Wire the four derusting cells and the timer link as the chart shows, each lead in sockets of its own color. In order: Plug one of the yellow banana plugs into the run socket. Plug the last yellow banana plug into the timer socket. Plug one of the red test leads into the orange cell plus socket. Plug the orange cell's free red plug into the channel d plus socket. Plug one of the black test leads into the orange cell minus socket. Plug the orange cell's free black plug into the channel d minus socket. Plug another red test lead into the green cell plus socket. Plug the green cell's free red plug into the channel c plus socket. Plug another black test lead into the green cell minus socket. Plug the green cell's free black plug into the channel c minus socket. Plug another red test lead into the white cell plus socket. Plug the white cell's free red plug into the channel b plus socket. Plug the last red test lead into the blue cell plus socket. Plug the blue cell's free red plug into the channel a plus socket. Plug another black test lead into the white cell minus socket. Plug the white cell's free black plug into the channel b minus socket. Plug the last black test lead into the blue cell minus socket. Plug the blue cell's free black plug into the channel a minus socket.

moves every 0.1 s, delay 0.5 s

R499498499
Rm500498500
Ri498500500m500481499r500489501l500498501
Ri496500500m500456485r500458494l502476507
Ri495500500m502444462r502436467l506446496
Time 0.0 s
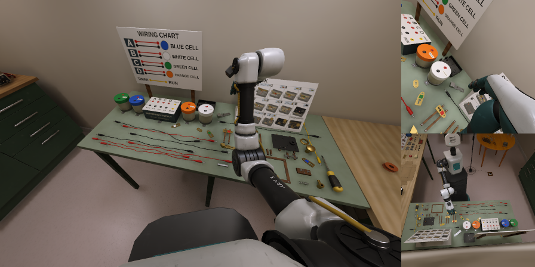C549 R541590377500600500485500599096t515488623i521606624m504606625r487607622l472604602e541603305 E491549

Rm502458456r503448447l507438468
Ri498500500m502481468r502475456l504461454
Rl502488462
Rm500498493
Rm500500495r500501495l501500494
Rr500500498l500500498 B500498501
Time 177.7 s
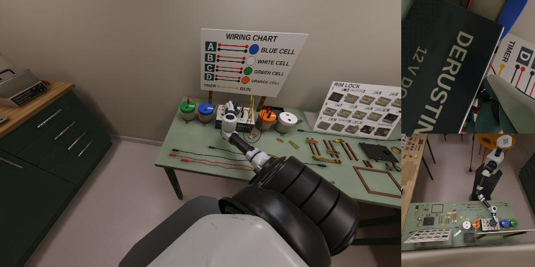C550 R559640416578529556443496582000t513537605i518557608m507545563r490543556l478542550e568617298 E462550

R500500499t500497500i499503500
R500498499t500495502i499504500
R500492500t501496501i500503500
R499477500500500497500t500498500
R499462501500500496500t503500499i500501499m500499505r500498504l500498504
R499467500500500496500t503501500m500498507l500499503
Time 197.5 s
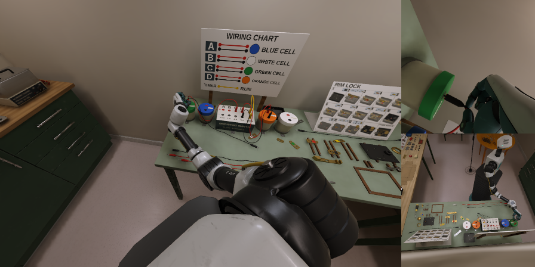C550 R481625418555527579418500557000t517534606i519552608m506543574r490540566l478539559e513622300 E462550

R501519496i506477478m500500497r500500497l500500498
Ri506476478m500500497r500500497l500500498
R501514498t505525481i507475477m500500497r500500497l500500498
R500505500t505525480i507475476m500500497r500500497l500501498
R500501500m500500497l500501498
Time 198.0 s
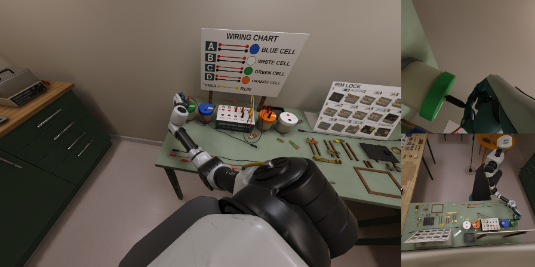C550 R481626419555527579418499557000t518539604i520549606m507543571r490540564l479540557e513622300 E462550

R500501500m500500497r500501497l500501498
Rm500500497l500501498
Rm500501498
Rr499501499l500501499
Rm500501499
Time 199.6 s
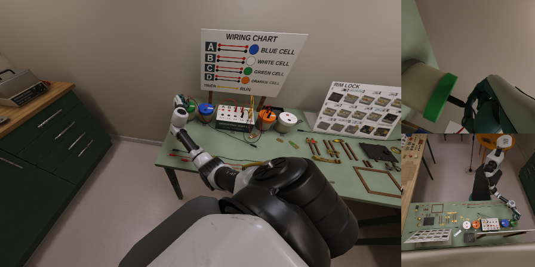C550 R480627419555526580418498557000t517541605i519550608m507545563r490543556l478542551e513622301 E462550

Rt504523481i506476477
Rt502512491i503489489m500499504r500498502l501498502
Rt500490500i499512499r500498506l501497504
Rt498479501i497524500m499499509r500498509l501498507
Rt499477502i497525501m500500505l500499506
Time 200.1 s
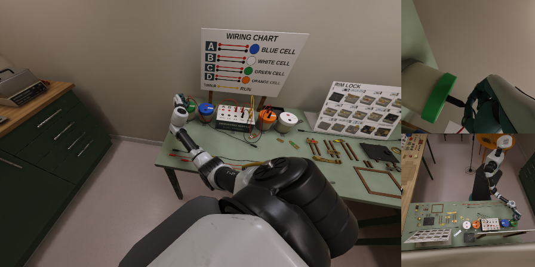C550 R481627419555526580418498557000t518541605i519550608m507545563r490543556l478542551e513622300 E462550

R499498499i498517501m500500506r500500504
Rt500494500i499505500m500500504r500500502l500500502
Rt500500499
R500497498i500498500
Rt500501500i500499500
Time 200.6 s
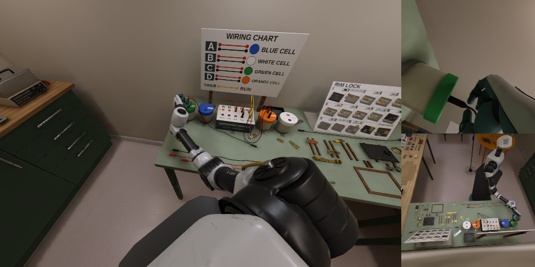C550 R481628419555526579418499557011t517528606i518566607m506543569r490540563l479539556e514622300 E462550

R499497498
R498496495
R495494491
R491492485
R486489478499500501500
R482486470497500502500
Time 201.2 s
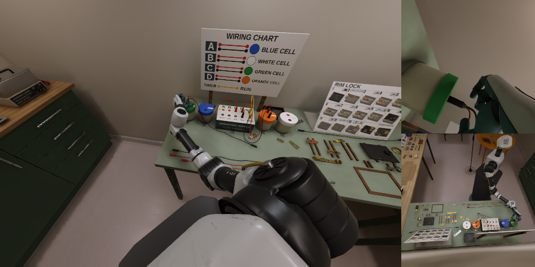C550 R481628419555526580418498557026t516519606i516575607m506543574r490540566l478539559e513622300 E462550

R481485461494500504500
R482487452492500506500
R494489455490500506500
R520494477489501503500
R547496504489501498500
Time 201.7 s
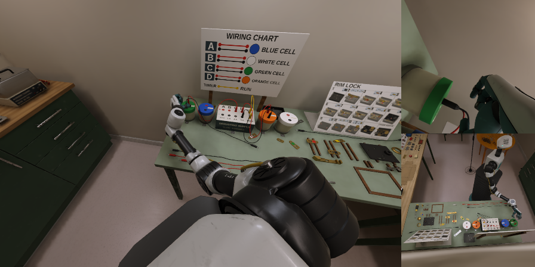C550 R477625412554527579418498557026t516519607i516575607m506543574r490540566l478539559e511623296 E462550

R564498522489501492500
R568498528489501489500
R568498530489500487500
R568497530489498487500
R568497531488497488500
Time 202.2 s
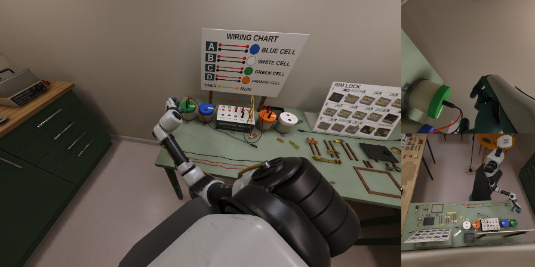C550 R477621397552542574418501557026t516519607i516575607m506543574r490540566l478539559e506626284 E462550

R567497530487496490500
R567497530487495492500
R564497527488494495500
R558496523489495498500
R551496519491495500500
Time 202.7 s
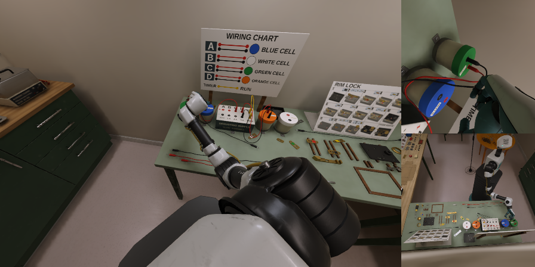C550 R509621410559544567420526554026t516519607i516575607m506543574r490540566l478539559e529624301 E462550

R542495515493496502500
R532496510495497503500
R518497505
hold
hold
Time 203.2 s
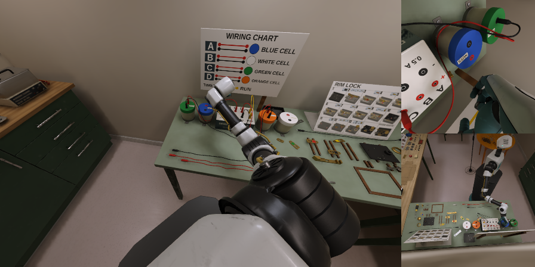C550 R539621424559551562420544540026t516519607i516575607m506543574r490540566l478539559e555609315 E462550

hold
hold
hold
B497498503
B492494508
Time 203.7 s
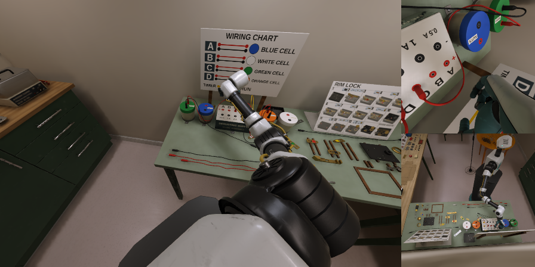C550 R549621428555557561417544534026t516519607i516575607m506543574r490540566l478539559e565600319 E462550

B485489515
B478484522
B472480528
B467476532
B465475534
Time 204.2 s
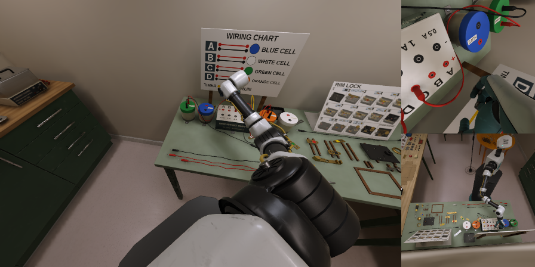C550 R550621427555556561417544534026t516519607i516575607m506543574r490540566l478539559e566600318 E462550

B464474536
B464474536
B466474535
R499498499 B470477531
B474480527
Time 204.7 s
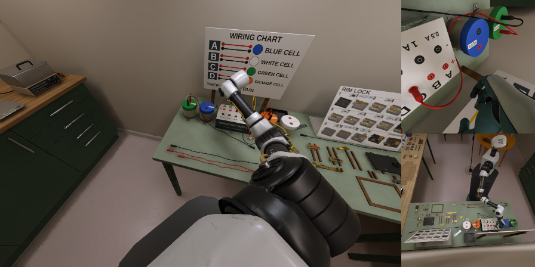C550 R550621428555556561417544535026t516519607i516575607m506543574r490540566l478539559e565600318 E462550

B479485521
B485490514
B493495507
hold
hold
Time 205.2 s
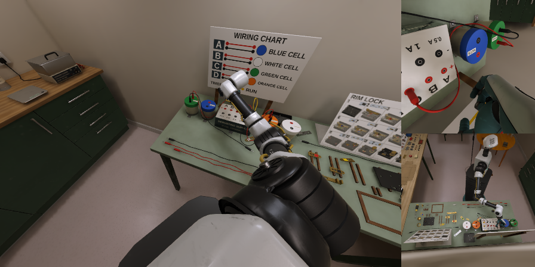C550 R549621428555557561417544535026t516519607i516575607m506543574r490540566l478539559e564600319 E462550

hold
hold
hold
hold
hold
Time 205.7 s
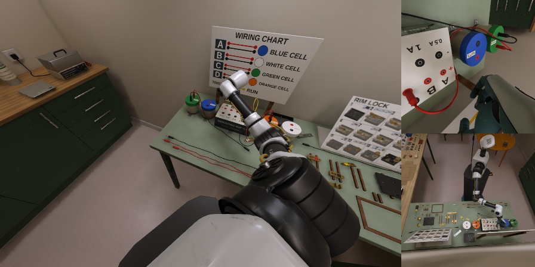C550 R549620427555556561417544535026t516519607i516575607m506543574r490540566l478539559e565600319 E462550

hold
hold
E487500
E461500
E430500
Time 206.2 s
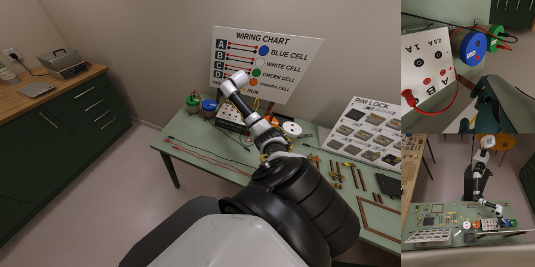C550 R549621428555557561417544535026t516519607i516575607m506543574r490540566l478539559e565600319 E462550

E410500
E411500
E434500
hold
hold
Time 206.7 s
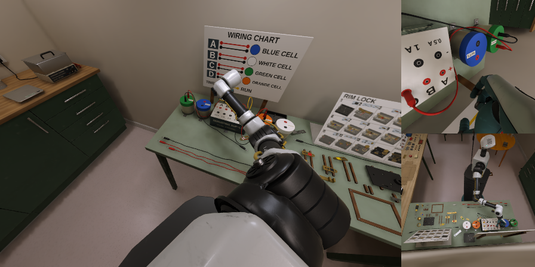C550 R533621431550556566414544528026t516519607i516575607m506543574r490540566l478539559e558600324 E457550

hold
hold
hold
hold
R503501492495501499500
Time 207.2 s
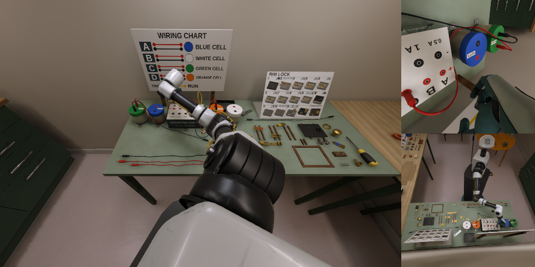C550 R459621429524556579410544495026t516519607i516575607m506543574r490540566l478539559e521600338 E437550

R505504484489502499500
R507507474483503497500
R509510468480503496500
R511513460476502495500
R514515454472501493500
R517517448469499491500
R521520444467497490500
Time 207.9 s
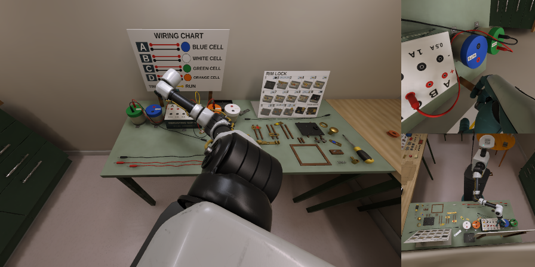C550 R458622426524561575411544493026t516519607i516575607m506543574r490540566l478539559e520599338 E436550

R528524445466493490500
R536526449465489490500
R544527454465485492500
R548527459467483495500
R549524467471481501500
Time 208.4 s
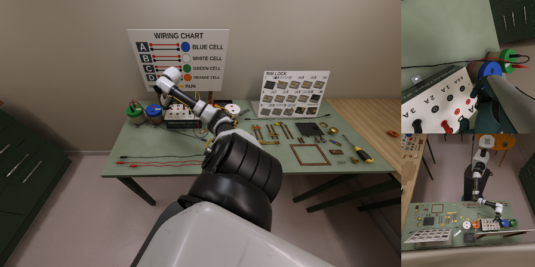C550 R464630406533583546415547477026t516519607i516575607m506543574r490540566l478539559e523597340 E436550

R546522474475480506500
R538517483481480510500
R530514490487482512500
R522511495491485512500
R516507497495489510500
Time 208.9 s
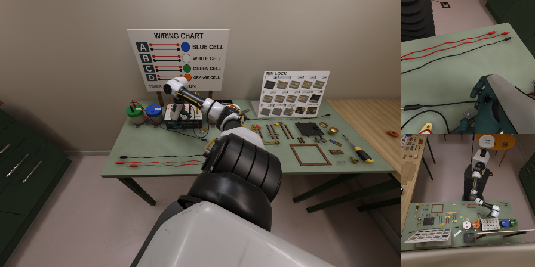C550 R481643382541591505430535438026t516519607i516575607m506543574r490540566l478539559e532593341 E436550

R509503498497494506500
R504500499499497502500
hold
hold
hold
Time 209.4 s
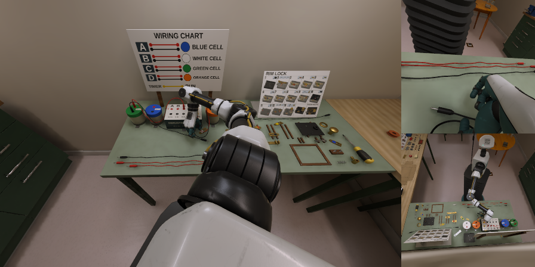C550 R498652374529595489451505413026t516519607i516575607m506543574r490540566l478539559e539589341 E436550

hold
hold
R499498498
hold
hold
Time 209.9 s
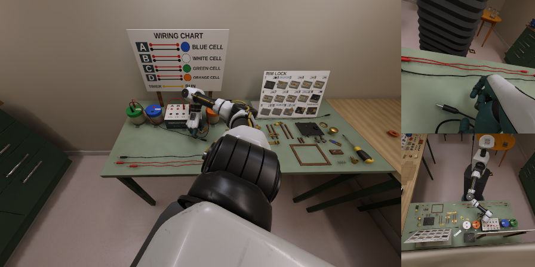C550 R500653374525596487456500410026t516519607i516575607m506543574r490540566l478539559e540589341 E436550

hold
R505506495500502500500t501505500i501495500
R511514492500504500500t501510500
R515519489500506500500i501495500
R514519490501506500500t500504500i500495500
R509517493t500498500i500495500
R504515496t500498500
R500510498t500501500
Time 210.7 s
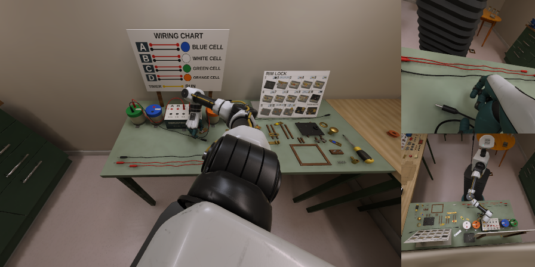C550 R500654373525596487455500411024t517519607i516574607m506543574r490540566l478539559e540589341 E436550

R499505499t500501499i500498499
Rt500506498i501493498m500500498r500500498l501500498
Rt500502499i500498499m500501500r501500500l501500500
Rt501506499i501496499m500500498r500500498l501500499
Rt500499501i499504501m500500501r500500501l500500501
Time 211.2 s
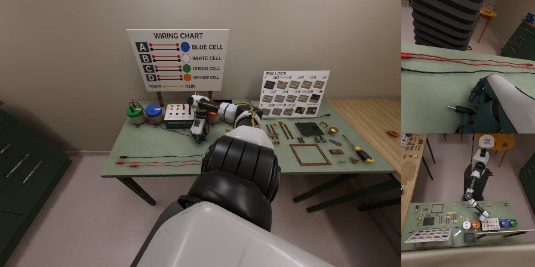C550 R505664370524596486449500414014t517526607i517566608m506543574r490540566l478539559e544589339 E436550

Rt500498501
Rt500502501i500497501
Ri500496501
Rt500504500
Rt500504500i501495500
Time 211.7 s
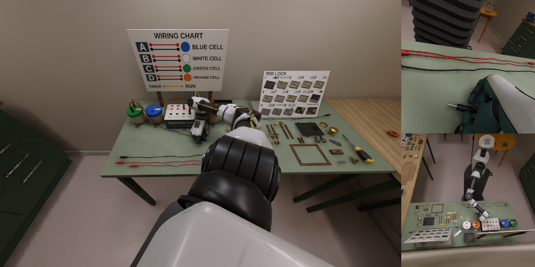C550 R505665370524596486449500414008t517530605i518562606m506544573r490540565l479539559e544591338 E436550

Ri501495500
Ri501495500
Rt500500499i500497499
Rt501508495i502491494m500500498r500500498l500500498
Rt502515491i503485490m500500497r500500497
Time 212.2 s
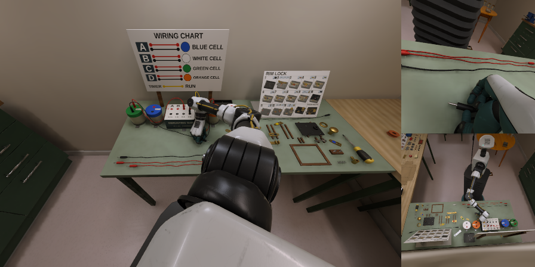C550 R505665370524596486449500414004t518533606i518561608m506543574r490540566l479539559e544591338 E436550

Rt502517491i503484490m500500497l501500497
Rm500500497r500500497
R499494498t501516491m500500497r500500497l501501498
R499490498t501517490i503484489m500500497l501501498
R500487499m500500497r500500497l500500498
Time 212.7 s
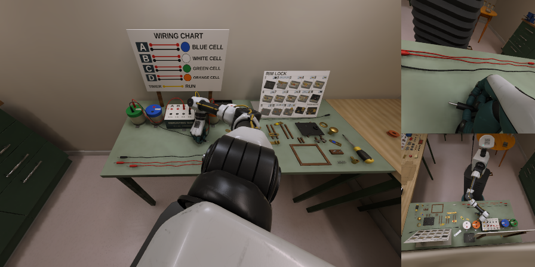C550 R505665370524596486449500414000t518534606i519556608m506543574r490540566l478539559e544591338 E436550

R500487499m500500497l500500498
R501486499
R500485499i503483489m500500497r500501498l500501498
R500489499
hold
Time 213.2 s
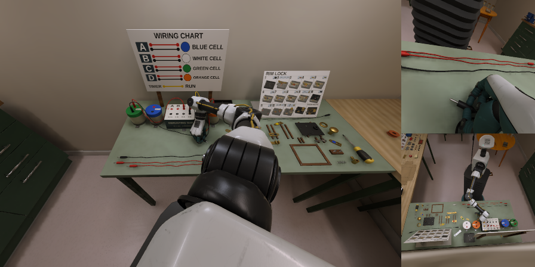C550 R505664370524596486449500414000t519536606i519556608m506543569r490540561l479540555e544590339 E436550

Rm500501499r500501498l500501499
hold
hold
R496495501503500496500m500501499r499502499
R492491504507500492500
